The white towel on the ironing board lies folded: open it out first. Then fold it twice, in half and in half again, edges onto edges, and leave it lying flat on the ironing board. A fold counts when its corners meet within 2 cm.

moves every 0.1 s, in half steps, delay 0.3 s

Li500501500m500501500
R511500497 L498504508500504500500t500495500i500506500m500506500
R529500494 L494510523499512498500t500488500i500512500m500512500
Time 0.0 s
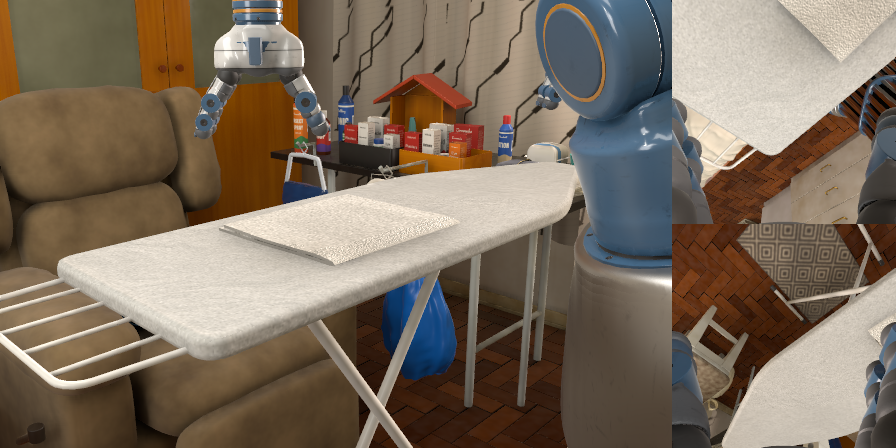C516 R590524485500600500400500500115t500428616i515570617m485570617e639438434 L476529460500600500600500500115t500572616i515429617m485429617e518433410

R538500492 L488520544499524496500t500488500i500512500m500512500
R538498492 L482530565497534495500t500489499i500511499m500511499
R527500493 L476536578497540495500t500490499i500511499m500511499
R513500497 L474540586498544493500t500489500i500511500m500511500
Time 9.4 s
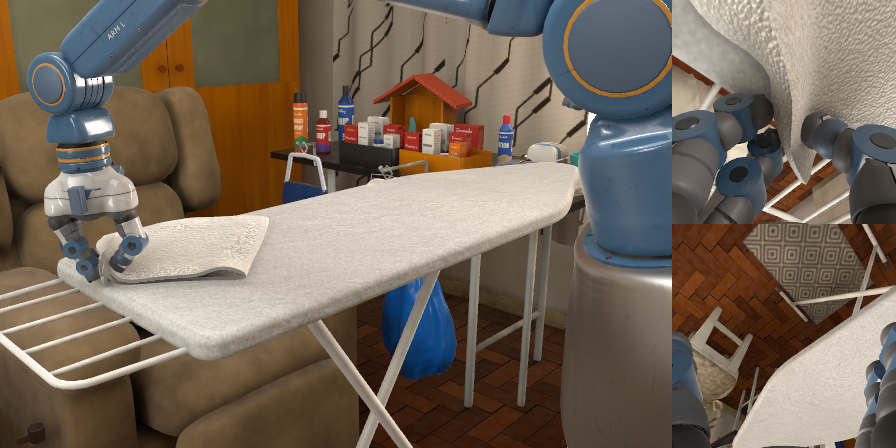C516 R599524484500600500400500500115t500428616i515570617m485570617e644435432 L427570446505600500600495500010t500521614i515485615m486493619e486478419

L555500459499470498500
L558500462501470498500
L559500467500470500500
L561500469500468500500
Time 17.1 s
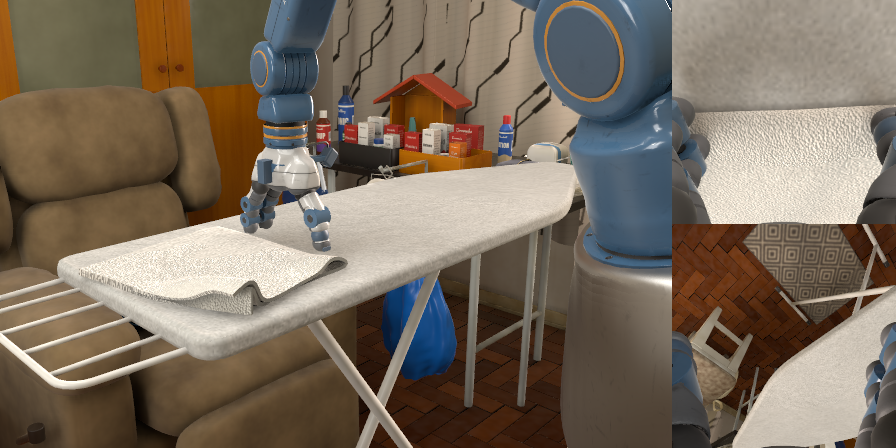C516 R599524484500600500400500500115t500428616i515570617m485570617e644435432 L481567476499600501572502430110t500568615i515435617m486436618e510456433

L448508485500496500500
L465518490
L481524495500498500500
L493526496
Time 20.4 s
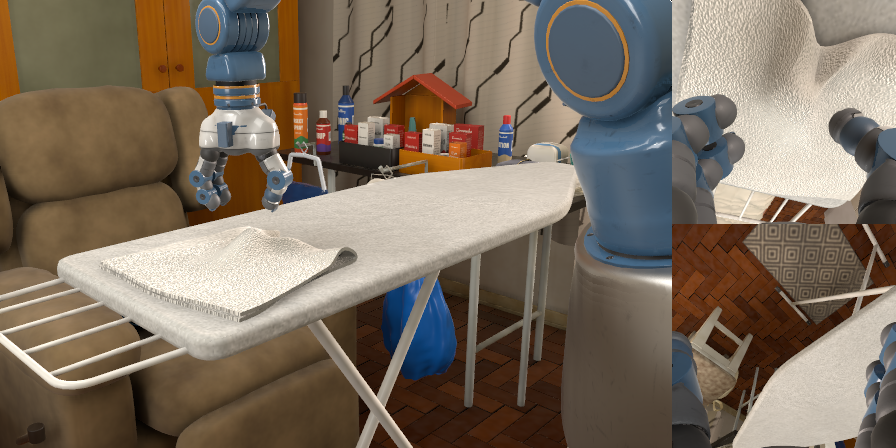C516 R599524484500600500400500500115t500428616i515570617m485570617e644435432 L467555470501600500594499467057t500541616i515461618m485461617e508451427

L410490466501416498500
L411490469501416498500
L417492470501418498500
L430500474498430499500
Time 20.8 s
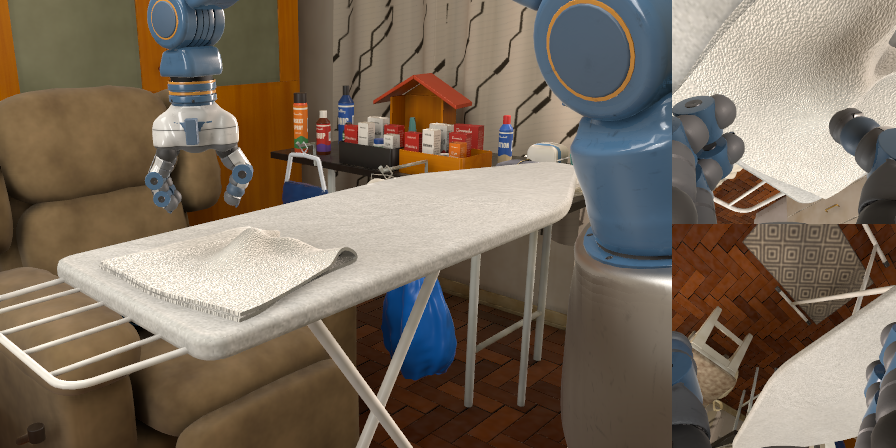C516 R599524484500600500400500500115t500428616i515570617m485570617e644435432 L452553465502600501599498516057t500541616i515461618m485461617e505455427

L446512479498446499500
L468522489500470500500
L485526494
L497518497
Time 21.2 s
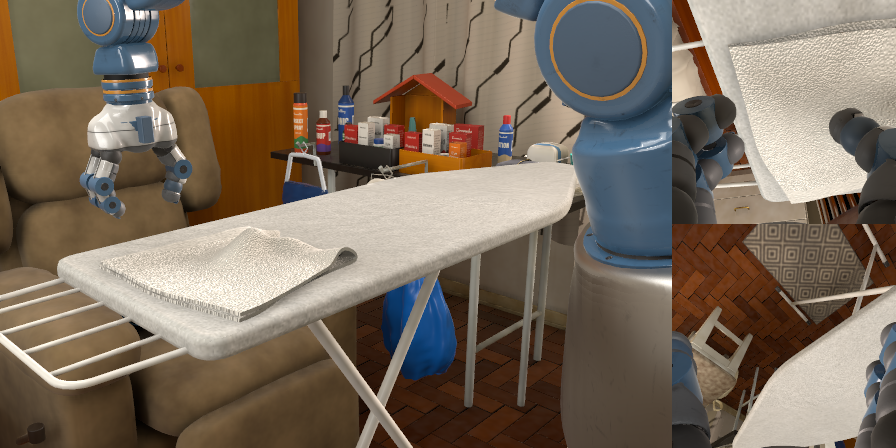C516 R599524484500600500400500500115t500428616i515570617m485570617e644435432 L435552458502600502574497567057t500541616i515461618m485461617e498464428

L500506500
hold
hold
L498512499
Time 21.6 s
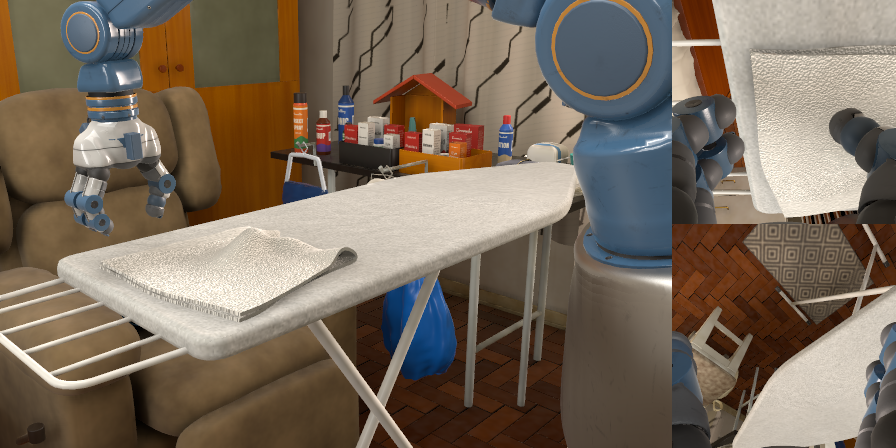C516 R599524484500600500400500500115t500428616i515570617m485570617e644435432 L432556457502600502568497573057t500541616i515461618m485461617e495470428

L494526498
L492536498500502500500
L495540496
L496536499
L498530499
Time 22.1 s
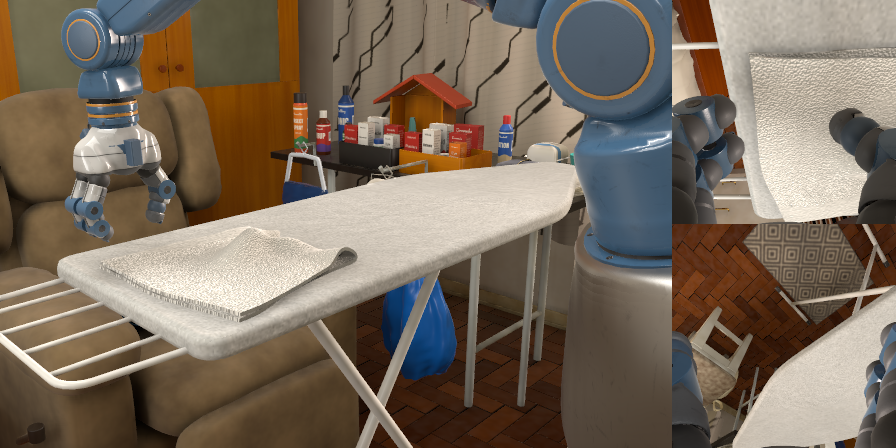C516 R599524484500600500400500500115t500428616i515570617m485570617e644435432 L431559457502600502568497573058t500541616i515461618m485461617e494472428

L501526498
L501522498
L500512500
L500504500
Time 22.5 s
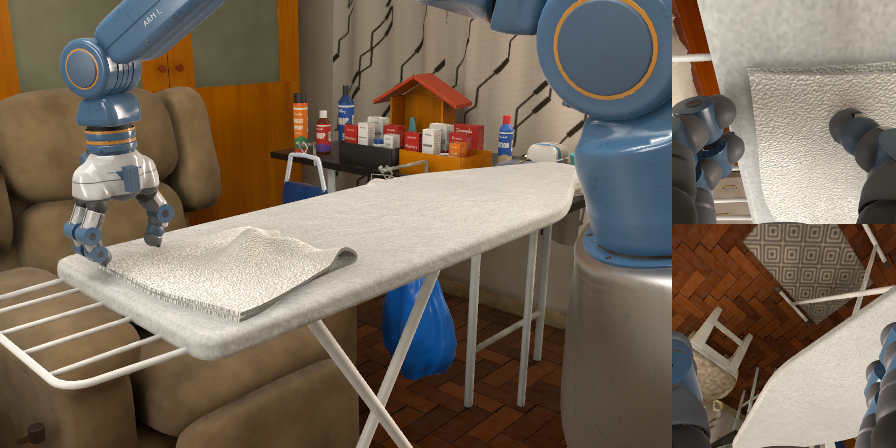C516 R599524484500600500400500500115t500428616i515570617m485570617e644435432 L430567457502600502569497573058t500541616i515461618m485461617e492477429

hold
hold
L501500502t500497500i500503500m500503500
L503500503t500495500i500505500m500505500
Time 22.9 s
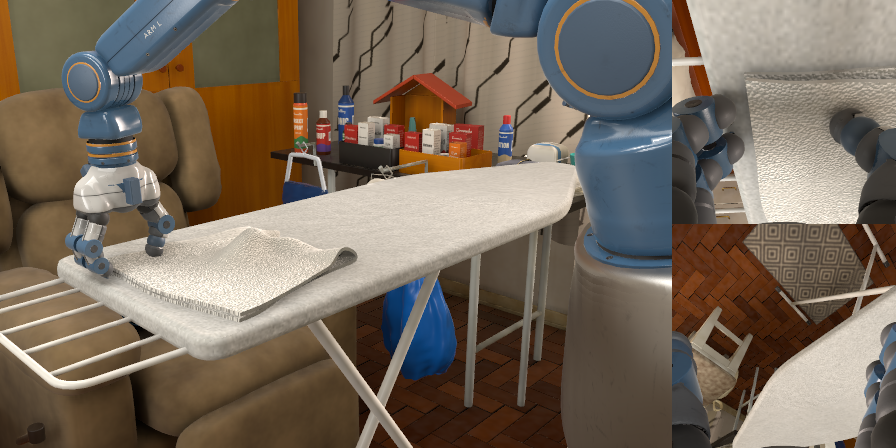C516 R599524484500600500400500500115t500428616i515570617m485570617e644435432 L430570457502600502569497573058t500541616i515461618m485461617e491479429

L505502504t500495500i500505500m500505500
L503502505t500495500i500505500m500505500
L503500503t500495500i500505500m500505500
L503500503t500495500i500505500m500505500
L503502503t500495500i500505500m500505500
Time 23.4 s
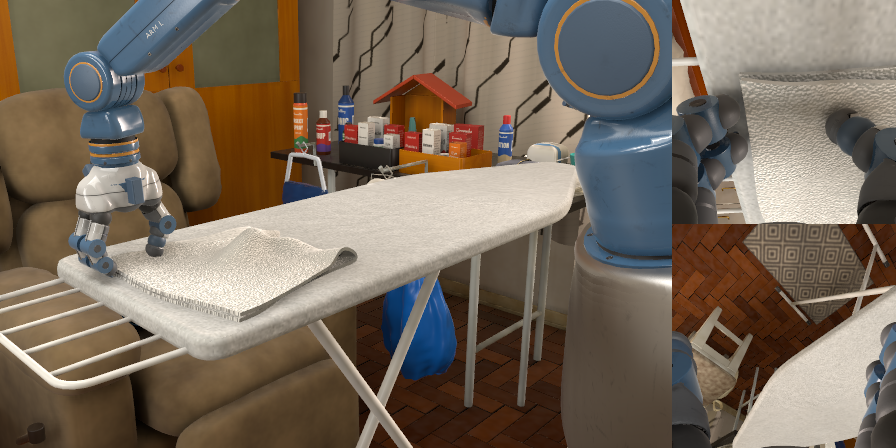C516 R599524484500600500400500500115t500428616i515570617m485570617e644435432 L431570457502600502569497573051t500538616i515464618m485464617e492479429

L503502503t500495500i500505500m500505500
L503500503t500495500i500506500m500505500
L503502503t500495500i500506500m500506500
L503502503t500495500i500506500m500506500
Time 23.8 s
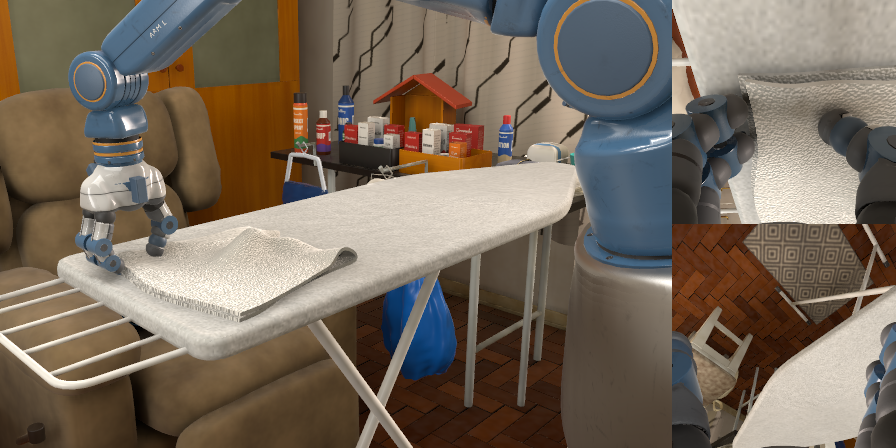C516 R599524484500600500400500500115t500428616i515570617m485570617e644435432 L432570458502600502569497573042t500533616i515469618m485469618e492478430

L503502503t500495500i500506500m500506500
L503502503t500495500i500506500m500506500
L503502503t500495499i500507499m500506499
L503502503t500494500i500507499m500507499
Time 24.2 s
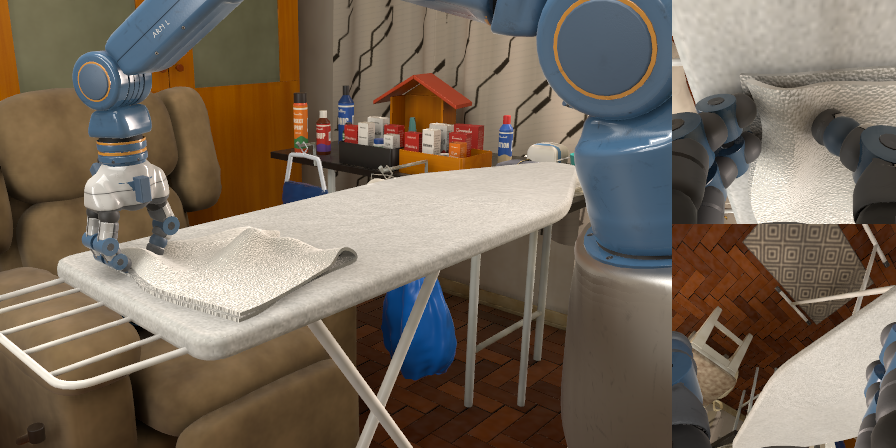C516 R599524484500600500400500500115t500428616i515570617m485570617e644435432 L433570459502600502569497573032t500529616i515474618m485474618e493478430

L503502503i500508499m500506500
L503502503t500499500i500507499m500506500
L503504503t500501500i500508499m500506500
L503504503i500510502m500508502
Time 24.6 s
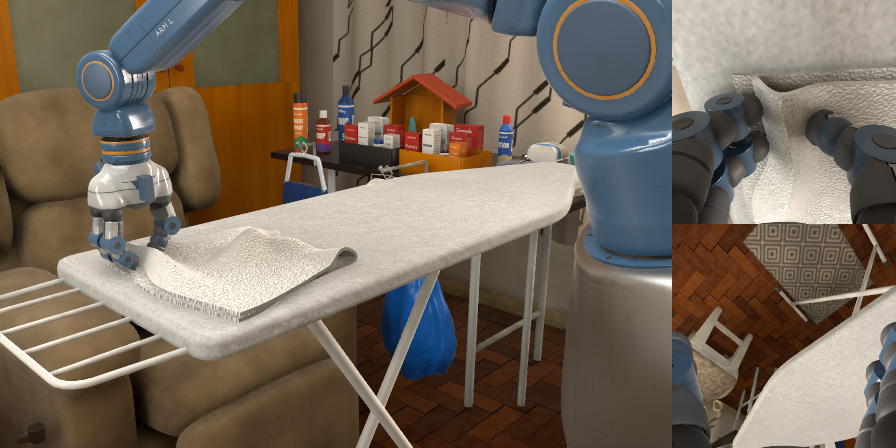C516 R599524484500600500400500500115t500428616i515570617m485570617e644435432 L433570460502600502569497573024t500525616i515478618m485479618e493478431

L505502505i500509501m500508502
L505500505i500509499m500509500
L506504502i499503497
L504504501m499507497
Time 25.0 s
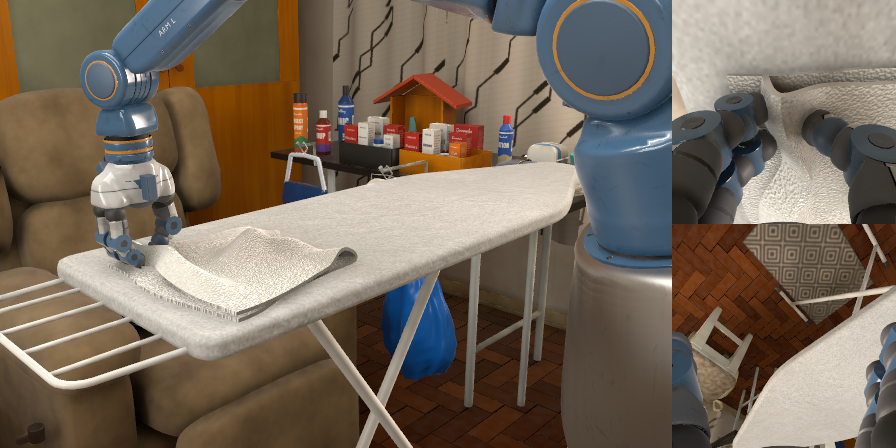C516 R599524484500600500400500500115t500428616i515570617m485570617e644435432 L434570461502600502569497573016t500523616i515484620m485485619e494477431

hold
L504502501i500500499m499501499
Lt500496499i500503500m500503499
Lt500494498i500505499m500505498
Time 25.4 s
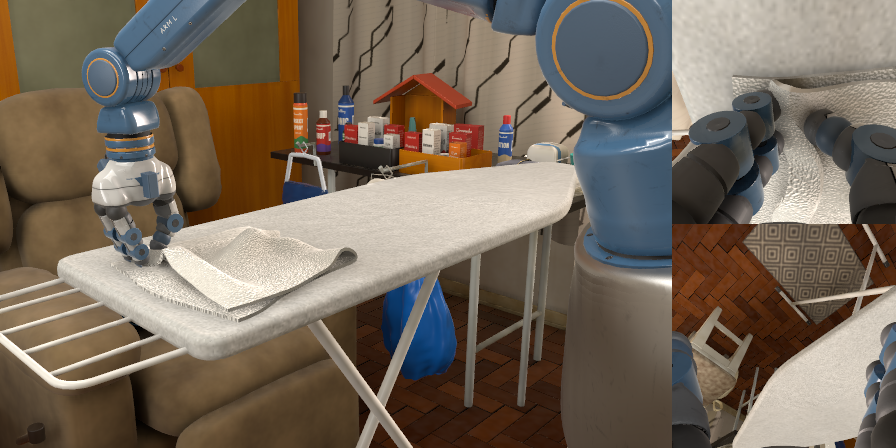C516 R599524484500600500400500500115t500428616i515570617m485570617e644435432 L434569461502600502569498573012t500525616i515490620m485489621e494477432

L503496503t500493497i500507498m500507497
L507486506
L511470511
L518454518
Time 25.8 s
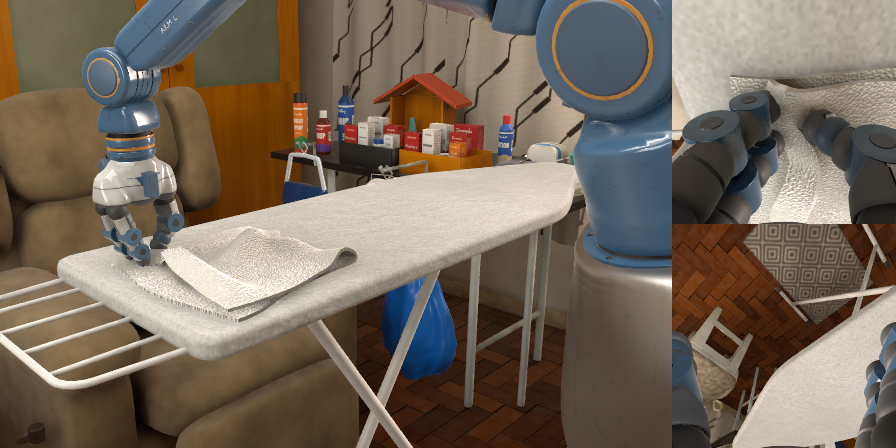C516 R599524484500600500400500500115t500428616i515570617m485570617e644435432 L434569461502600502569497573011t500523616i515490620m485490621e494477432

L525442524
L531434530t500496499i500504498m500504498
L537432537500502500500
L544438543
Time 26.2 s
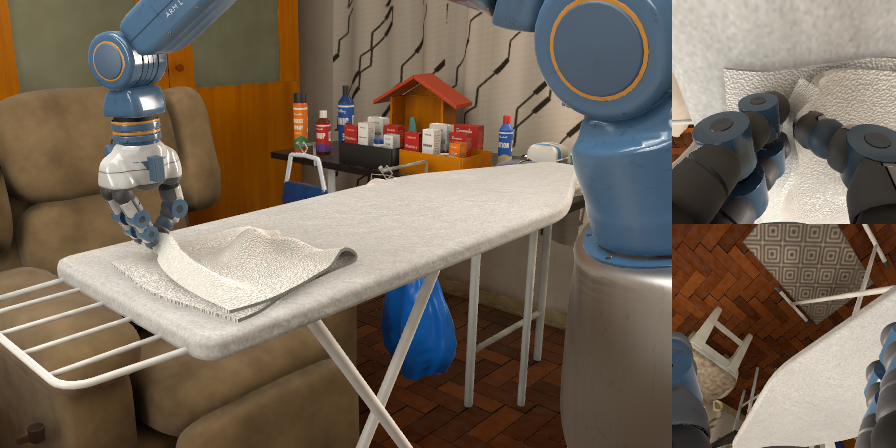C516 R599524484500600500400500500115t500428616i515570617m485570617e644435432 L436565463502600502569497573002t500519614i515494618m485494619e497472432

L545444546m500504498
L549448549499500502500
L552454552
L556464553
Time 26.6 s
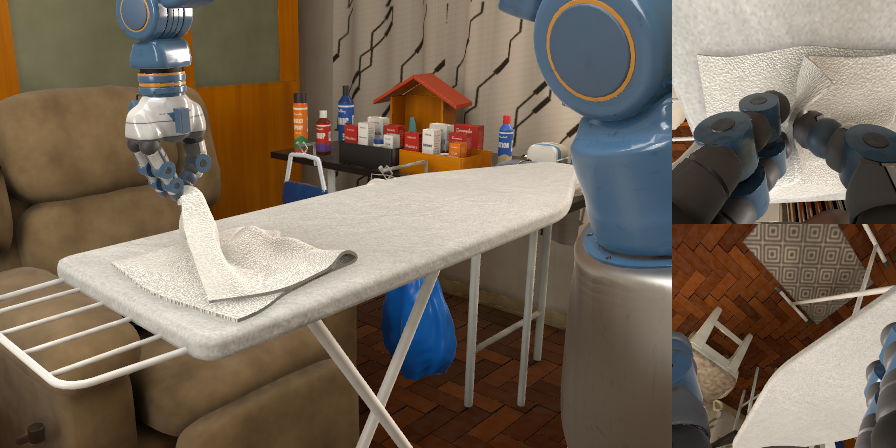C516 R599524484500600500400500500115t500428616i515570617m485570617e644435432 L445549472502600502569497572001t500518614i515494618m485495618e504463433

L557472557498500499500
L558478558
L560486560
L562492561
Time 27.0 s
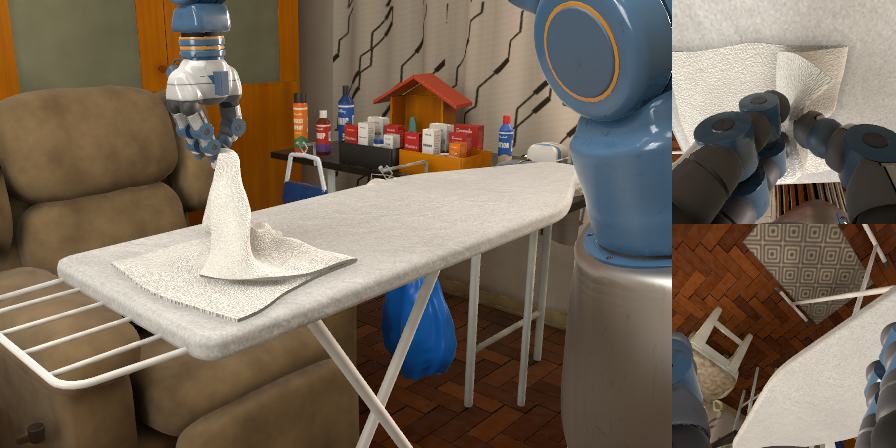C516 R599524484500600500400500500115t500428616i515570617m485570617e644435432 L456539484501600502569498572000t500518614i515494618m485495618e512458436

L562502561
L560510560500502500500
L558518558
L558524558
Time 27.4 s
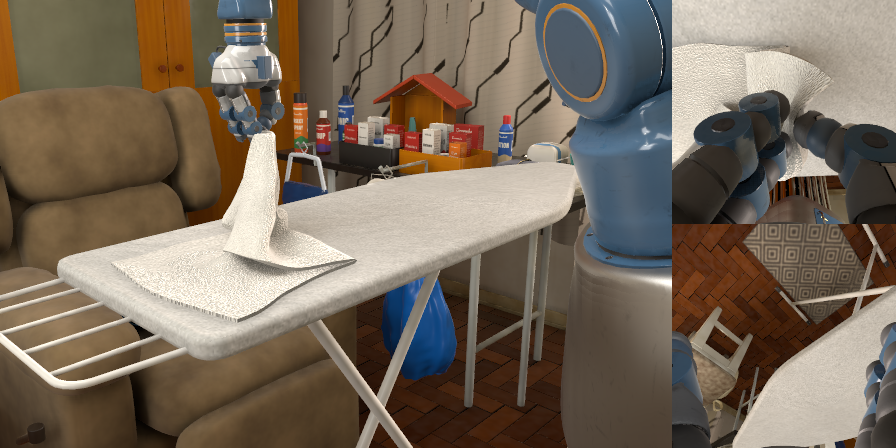C516 R599524484500600500400500500115t500428616i515570617m485570617e644435432 L469535497501600501569499572000t500518614i516494618m485495618e518459442

L557532556499500502500
L554540553
L550548550
L547554547
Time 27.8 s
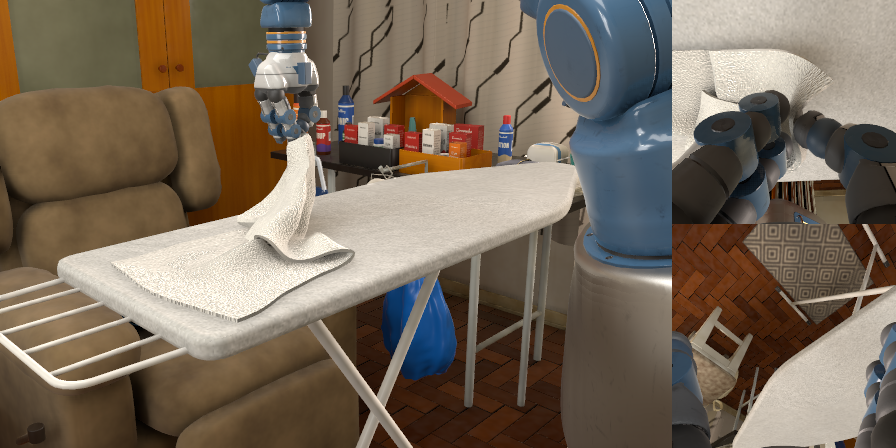C516 R599524484500600500400500500115t500428616i515570617m485570617e644435432 L482539511501600501570499571000t500518614i516494618m485495618e524465449

L542558543
L539562538504500501500
L533564532506500502500
L526558526506500502500
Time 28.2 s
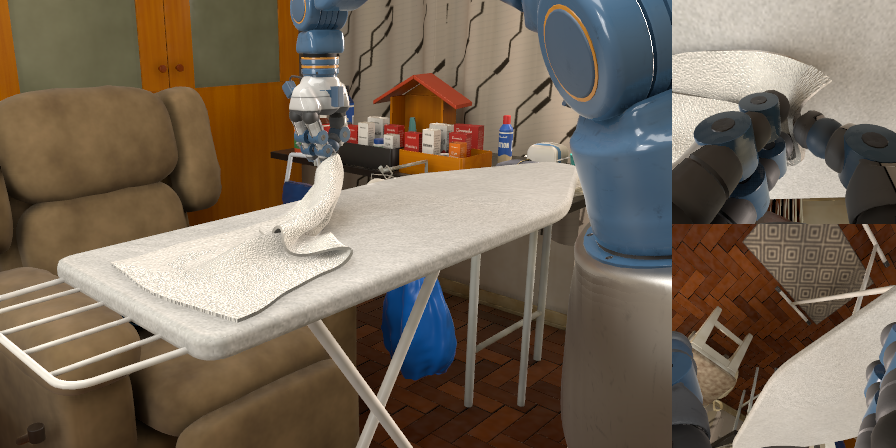C516 R599524484500600500400500500115t500428616i515570617m485570617e644435432 L494550523500600500570500571000t500518614i516494618m485495618e529476456

L518546518506500502500
L511534511506500502500
L509520507
L504508501
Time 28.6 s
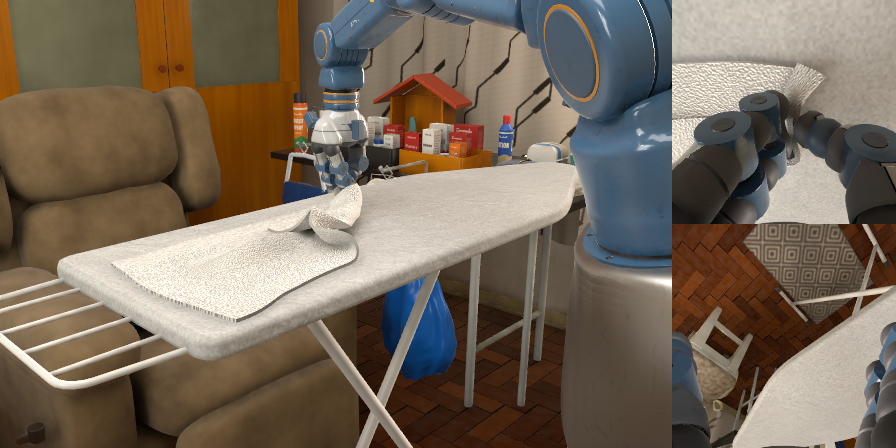C516 R599524484500600500400500500115t500428616i515570617m485570617e644435432 L501564530499600503570499571001t500518614i516494618m485495618e532489460

Lt500495498
hold
L501504498
hold
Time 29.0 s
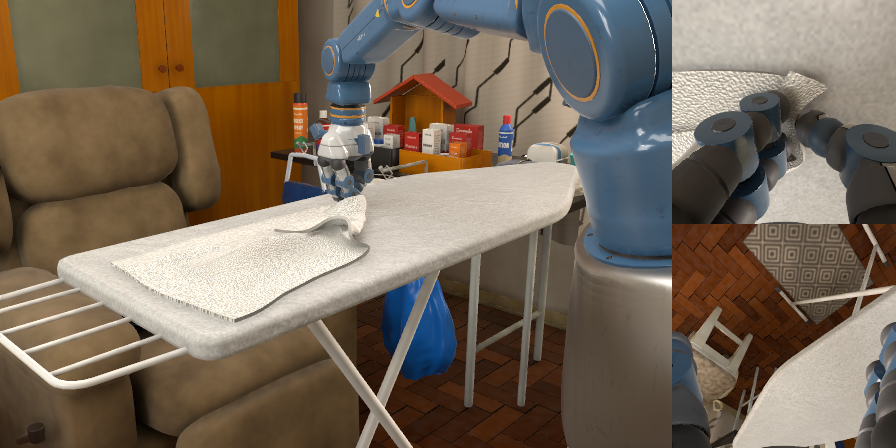C516 R599524484500600500400500500115t500428616i515570617m485570617e644435432 L503568532498600505570498571002t500519615i516495618m485495618e533491461

Lt500495498
L502504499t500502500i500493502m500494502
L504502501t500514501i500477503m500477503
L503502503t500521500i500468500m500468500
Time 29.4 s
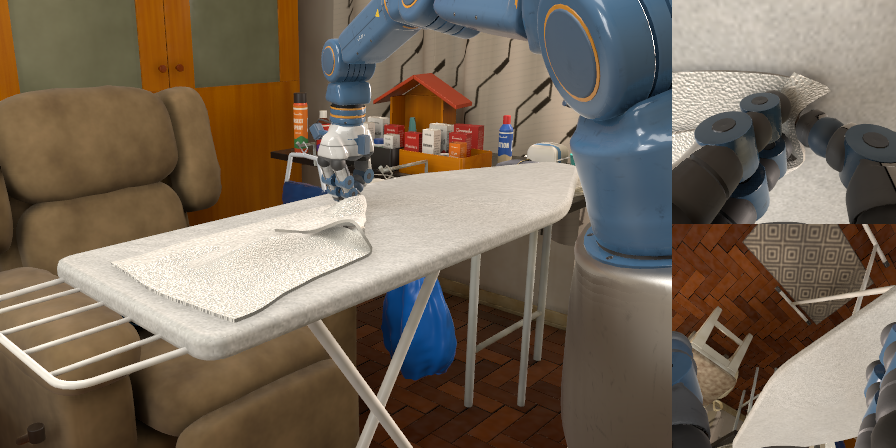C516 R599524484500600500400500500115t500428616i515570617m485570617e644435432 L503568532498600506570497571002t500519615i516495618m485495618e533491461

L503500503t500521500m500468498
L503496503t500513500m500472495
L505496504i500487498m500476493
Lt500502500m500490498
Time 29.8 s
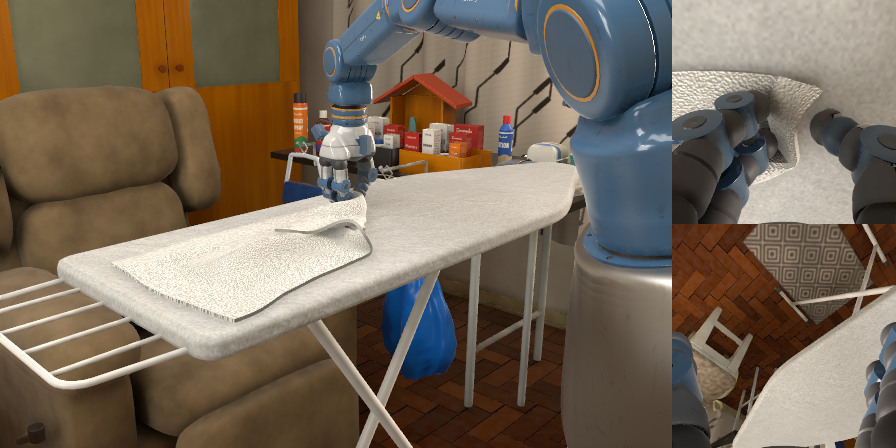C516 R599524484500600500400500500115t500428616i515570617m485570617e644435432 L504568533498600505570497571031t500532616i516478620m485480620e533492461

L503496503m500498500
L505496504m500503502
L505496504
L505496504
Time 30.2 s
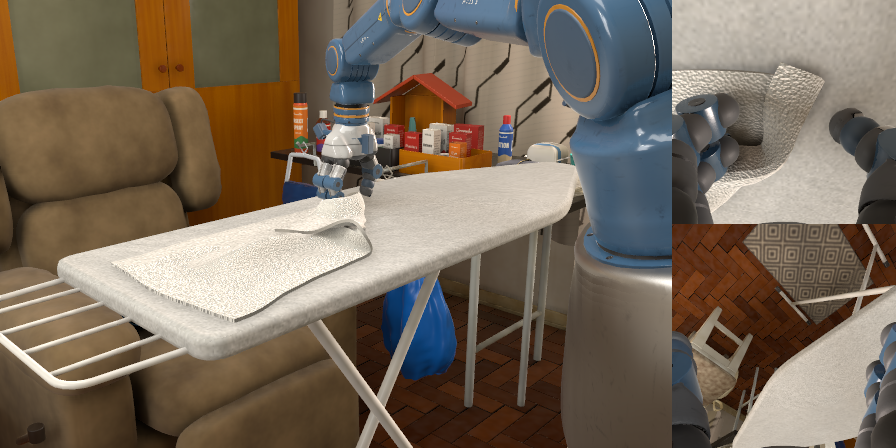C516 R599524484500600500400500500115t500428616i515570617m485570617e644435432 L504568533498600505570498571058t500541616i516463618m485458615e533493461

L503498503
L505498504
L503494503502502501500
L501478502506506502500
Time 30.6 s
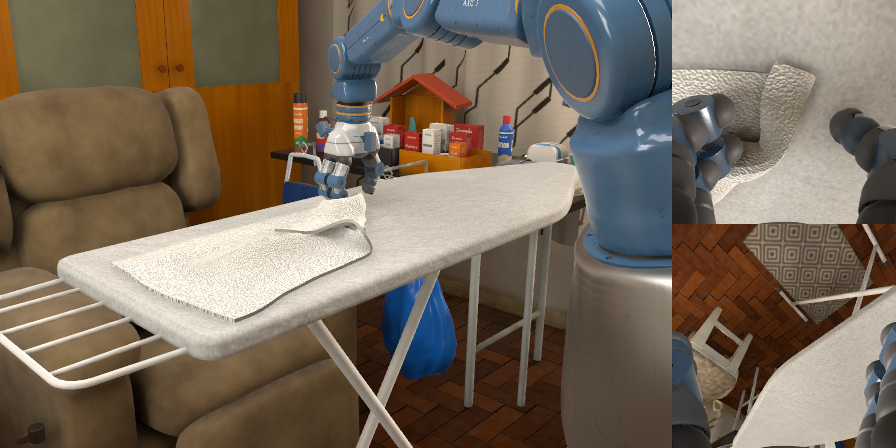C516 R599524484500600500400500500115t500428616i515570617m485570617e644435432 L506567535498600505570497571058t500541616i516461617m485460617e533494461

L499458496505514504500
L492436483498526501500
L483426470490540499500
L470442452488562497500
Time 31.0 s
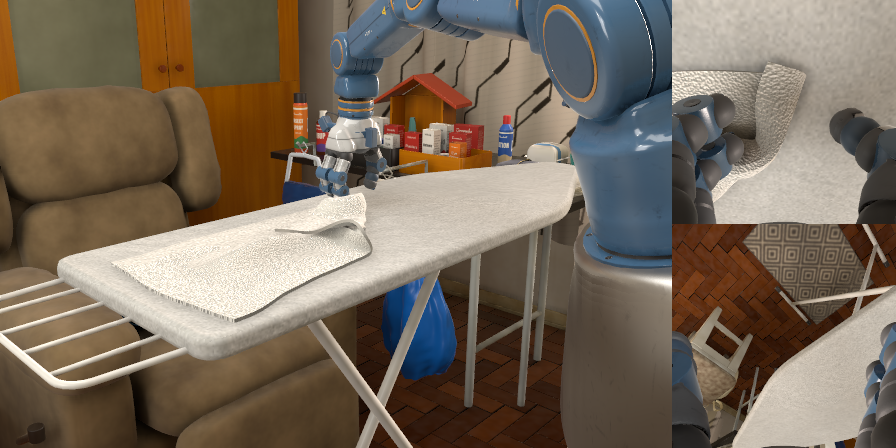C516 R599524484500600500400500500115t500428616i515570617m485570617e644435432 L506564535498600508573496569058t500541616i516461617m485460617e534492461

L462464437488582497500
L455482423492592498500
L453492416497594497500
L453498416499592498500
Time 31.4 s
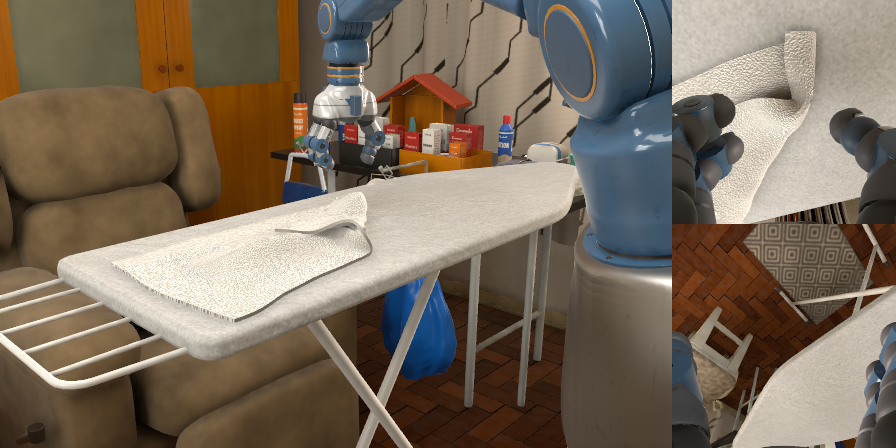C516 R599524484500600500400500500115t500428616i515570617m485570617e644435432 L501551527500600502593499536058t500541616i516461617m485460617e532479458

L455504423501588498500
L463512438501572498500
L472518453499550498500
L483526470499526498500
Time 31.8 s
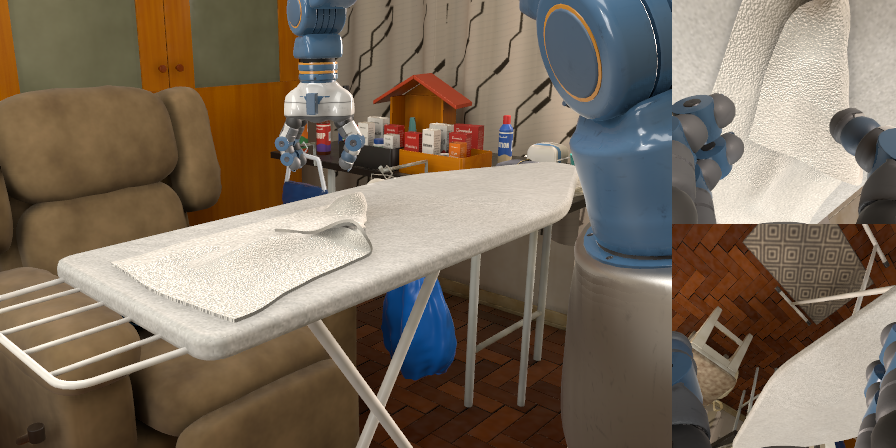C516 R599524484500600500400500500115t500428616i515570617m485570617e644435432 L491550509502600499594498467058t500541616i516461617m485460617e524464449

L492530485500508500500
L496520493
hold
hold
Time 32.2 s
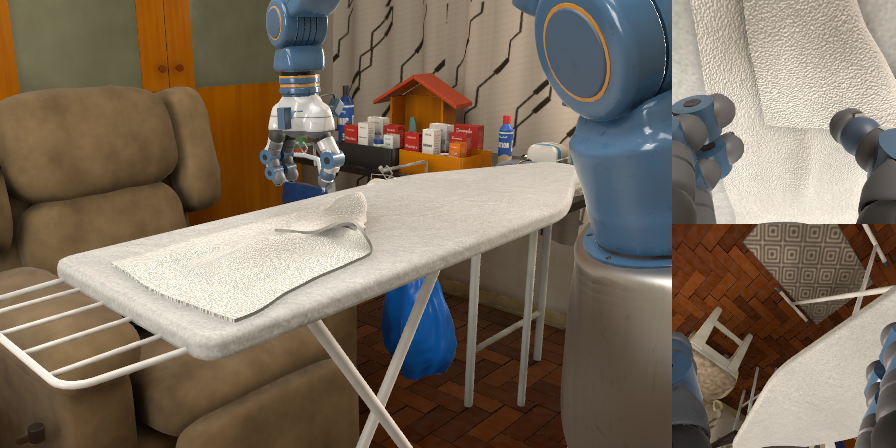C516 R599524484500600500400500500115t500428616i515570617m485570617e644435432 L486555500503600498579497439058t500541616i516461617m485460617e518461443

L500500500
L500512500
L498526499500498500500
L496536499
L496538499500498500500
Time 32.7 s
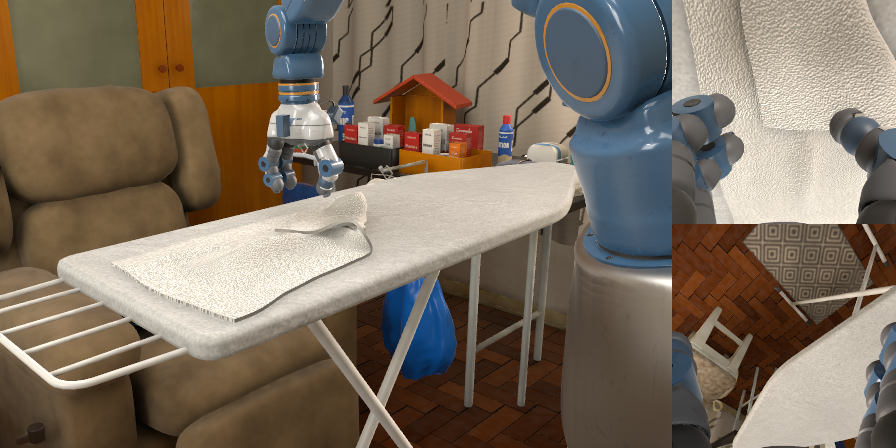C516 R599524484500600500400500500115t500428616i515570617m485570617e644435432 L486556500502600498579497439058t500541616i516461617m485460617e517462443

L498536499
L498530499
L501526498
L500522500
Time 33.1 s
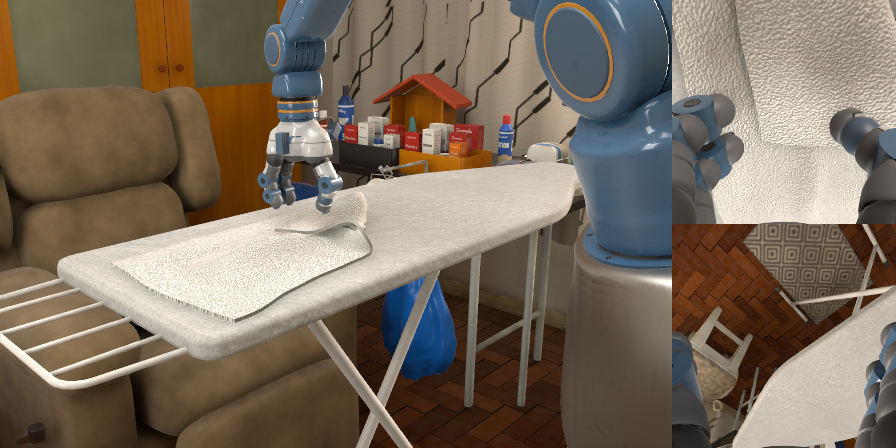C516 R599524484500600500400500500115t500428616i515570617m485570617e644435432 L485564500502600498580497440058t500541616i516461617m485460617e516466445

hold
L501502498
hold
hold
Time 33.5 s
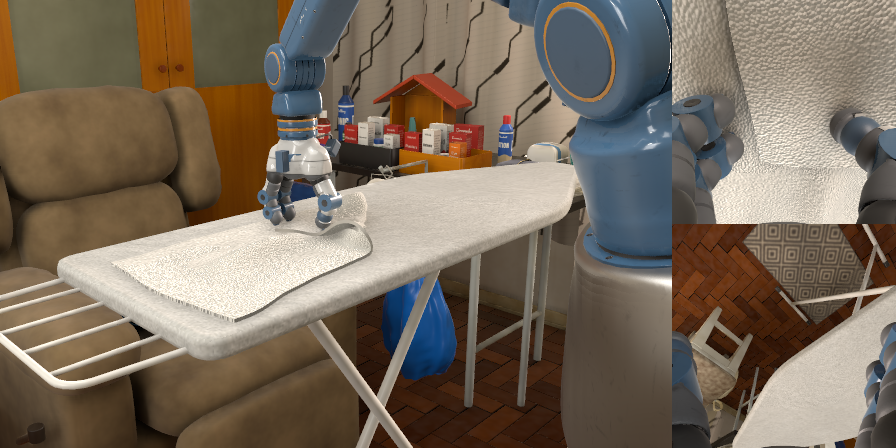C516 R599524484500600500400500500115t500428616i515570617m485570617e644435432 L485570500502600498580497440058t500541616i516461617m485460617e516470447

L502502499t500499500i500501500m500501500
L503500497t500495500i500505500m500505500
L505500495
L505502495t500495500i500505500
L505500495t500495500i500505500m500505500
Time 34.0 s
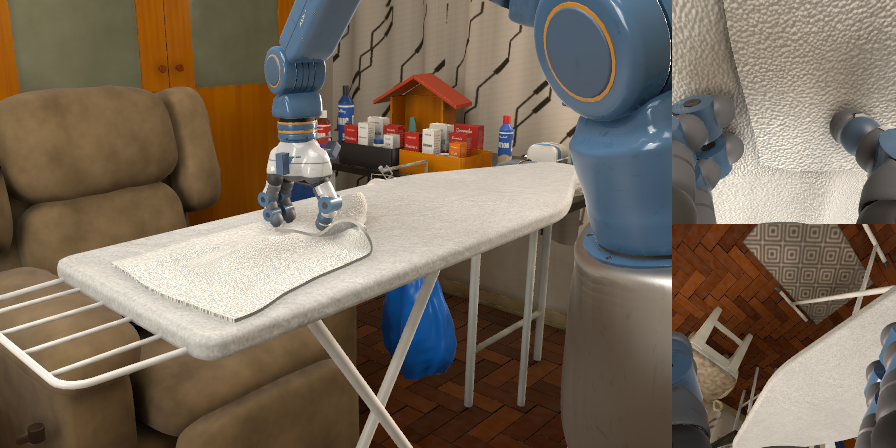C516 R599524484500600500400500500115t500428616i515570617m485570617e644435432 L485570500502600498580497440058t500541616i516461617m485460617e516470447

Lt500495500i500505500m500505500
L505502497t500495500i500505500
L505502495t500495500i500506500m500505500
L505500495t500495500m500505500
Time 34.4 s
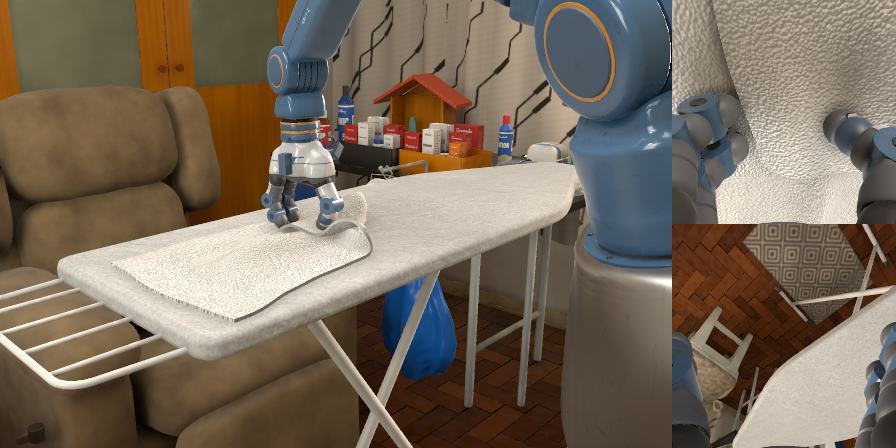C516 R599524484500600500400500500115t500428616i515570617m485570617e644435432 L486570499502600498580497440049t500536616i516464618m485465617e516469447

L505502497t500495500i500506499
L503502497t500495500i500506499m500505500
L503500497t500495500i500506500m500505500
L505500497t500495500
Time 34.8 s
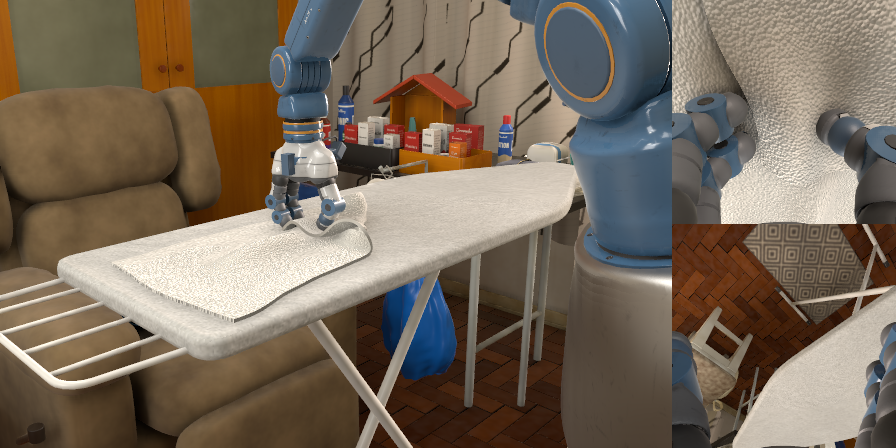C516 R599524484500600500400500500115t500428616i515570617m485570617e644435432 L487570498502600498580497440041t500532616i516468618m485469617e516468446

L505502497t500495500i500505500m500505500
L503502497t500495500i500506499m500505500
L505502495t500494500i500507499m500505500
L505502495t500494500i499507499m500505500
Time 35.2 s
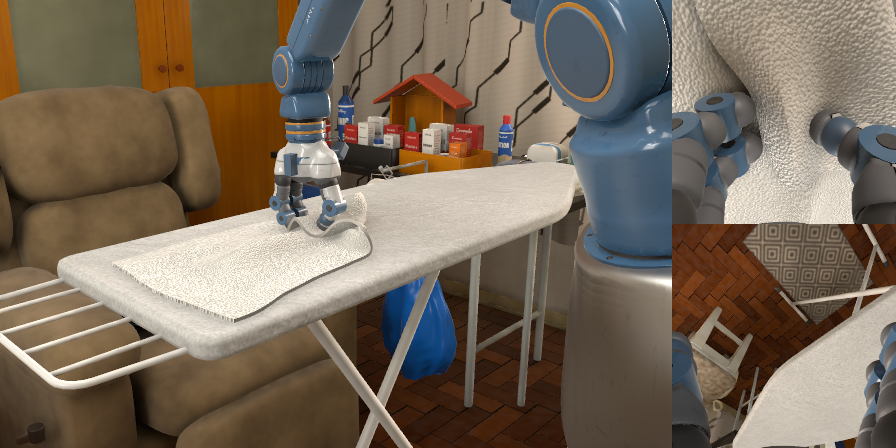C516 R599524484500600500400500500115t500428616i515570617m485570617e644435432 L488570497503600498580497440030t500527616i516474618m485474617e517467446

L505502495t500494500i499503499m500506500
L505504495t500494500m500506500
L506504493t500500499m500507499
L504500495m499508499
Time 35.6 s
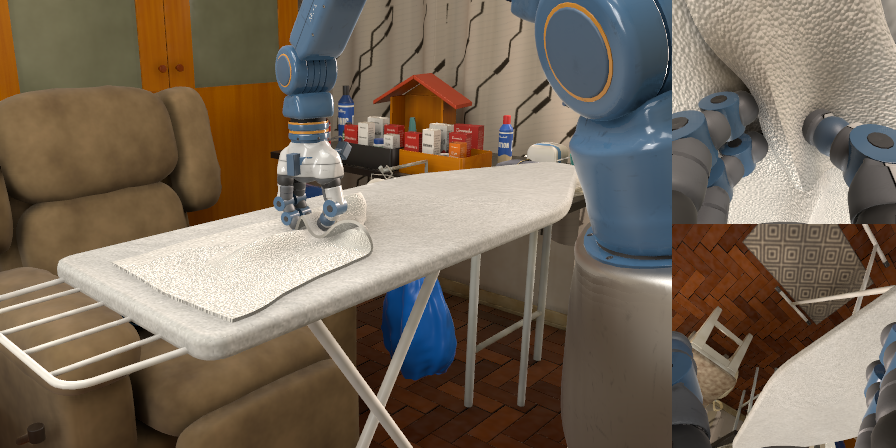C516 R599524484500600500400500500115t500428616i515570617m485570617e644435432 L489570497502600498580497440024t500523616i516475619m485478618e517466446

L501500496t500497499i499505498m499504498
L501500498t500493498i499507497m499504497
Lt500491497i499508497m500505496
Lt500492497
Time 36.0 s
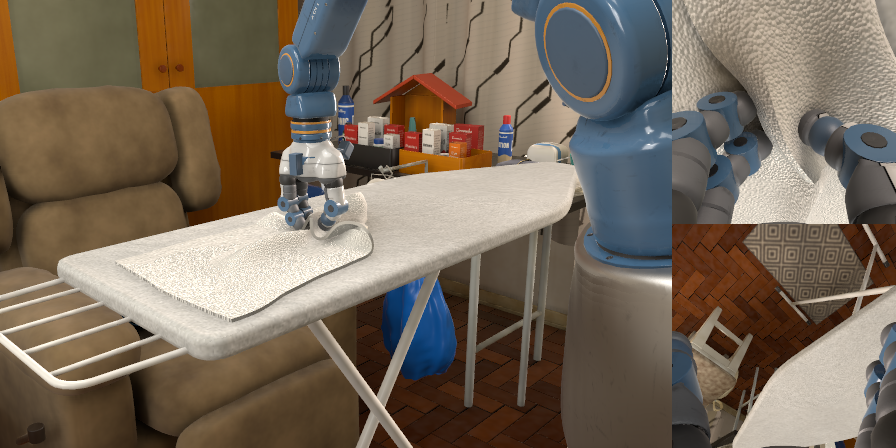C516 R599524484500600500400500500115t500428616i515570617m485570617e644435432 L490570496502600499580497440020t500521616i516474619m486482619e518465446

Lt500494497
hold
hold
hold
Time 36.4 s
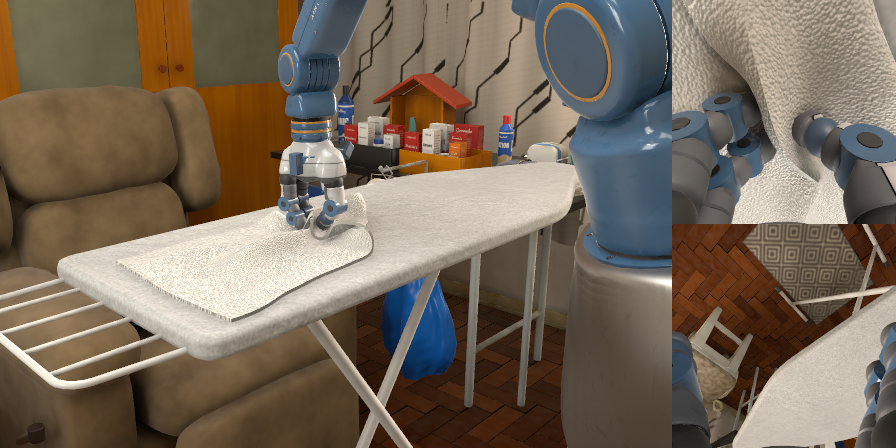C516 R599524484500600500400500500115t500428616i515570617m485570617e644435432 L490570496502600498580497440012t500516615i516478617m485484617e518465446

hold
L501498498
L502488499
L502480499
L502474499i500503499
L502476499m500504498
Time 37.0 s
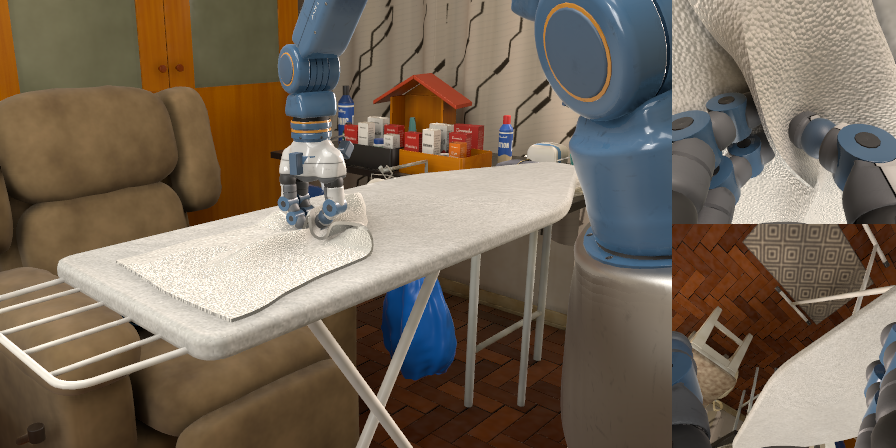C516 R599524484500600500400500500115t500428616i515570617m485570617e644435432 L490569496502600498580497440009t500514614i515480617m485484617e518465445

L502486501
hold
hold
hold
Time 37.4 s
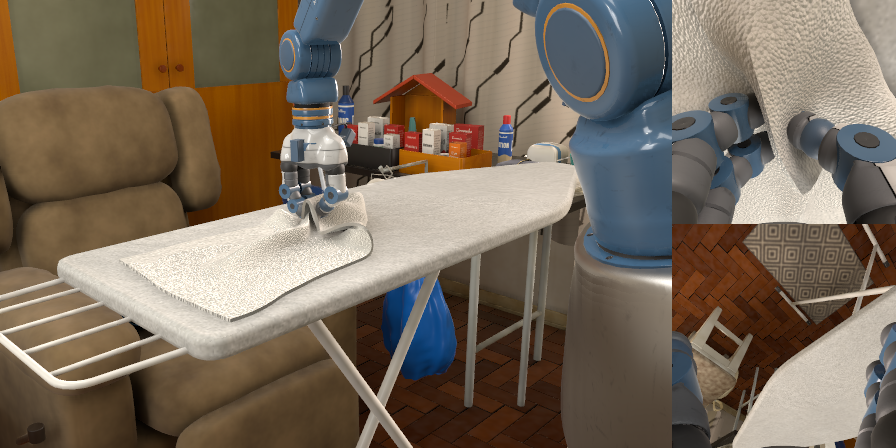C516 R599524484500600500400500500115t500428616i515570617m485570617e644435432 L491564496502600498580497440008t500514614i515482616m485484617e519461444

L501498498
hold
L498510499499500498500
L498524501499502498500
L496530501497504497500
L496528501497506497500
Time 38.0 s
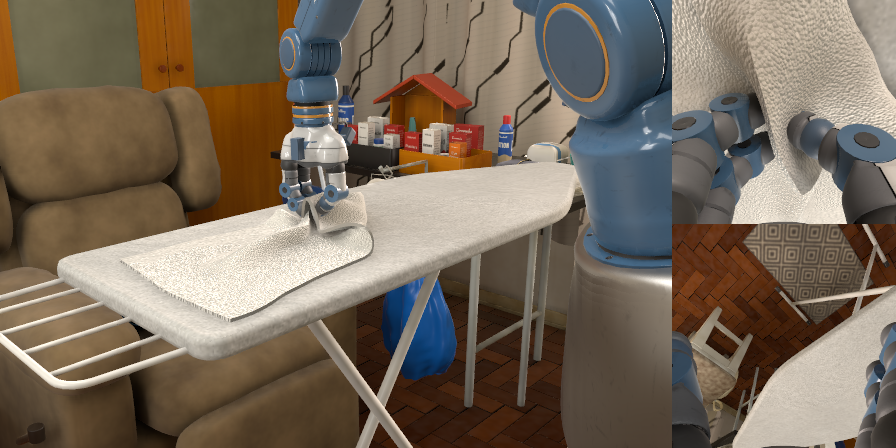C516 R599524484500600500400500500115t500428616i515570617m485570617e644435432 L491564496502600498580497440008t500514614i515482616m485484617e519461444

L498518499499504498500
hold
hold
hold
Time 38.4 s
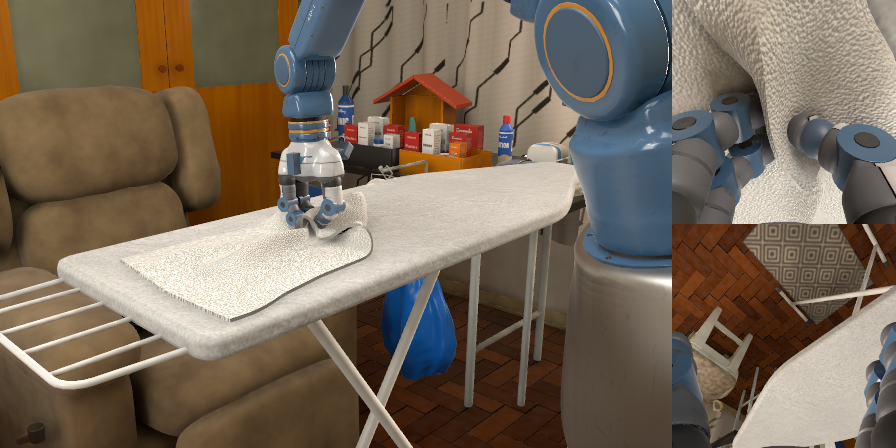C516 R599524484500600500400500500115t500428616i515570617m485570617e644435432 L490570496505600496578494438007t500513614i515483616m484485616e517466446

L502506501499500498500t500499500i500499500m500503499
L502506501497500495500t500509502i500492501m500493501
L500504500499500498500t500523503i500480502m501479502
Lt500530502i500478502m501475501
L500504500501500502500t500528501i500479501m501477501
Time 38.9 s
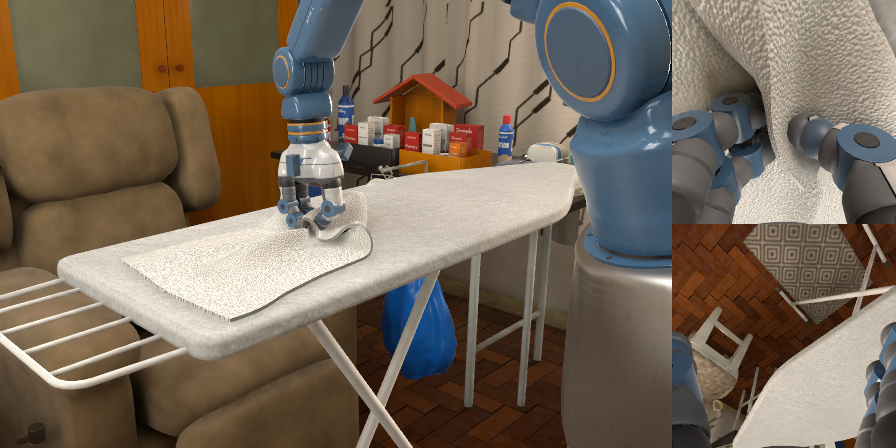C516 R599524484500600500400500500115t500428616i515570617m485570617e644435432 L490570496506600496578492438007t500514614i515482615m484485616e516467446

Lt500526498i500481500m501475499
L501504498501500502500t500520497i500482499m500477498
Lt500515497i500484499m500479497
Li500486499m500483498
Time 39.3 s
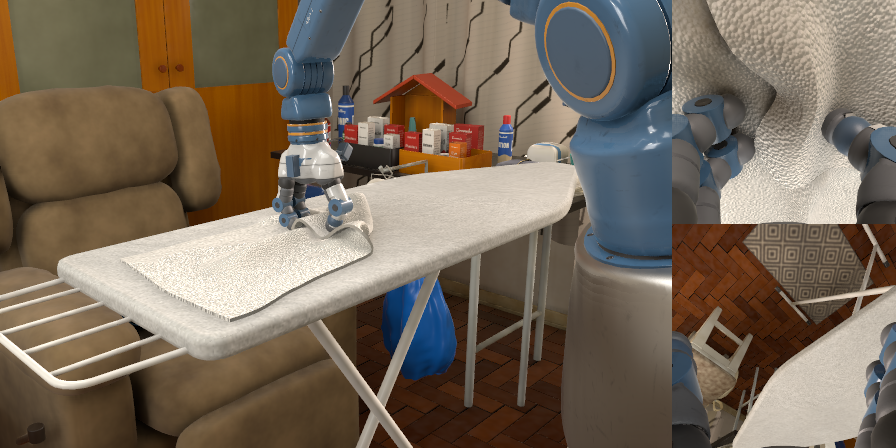C516 R599524484500600500400500500115t500428616i515570617m485570617e644435432 L490570496506600496578493438050t500539616i515465617m485467617e516468446

Lt500503500i500489500
L498502501501500502500t500492502i500503501m500504502
Lt500481501i500513500m500516501
Lt500473498i500521498m500524499
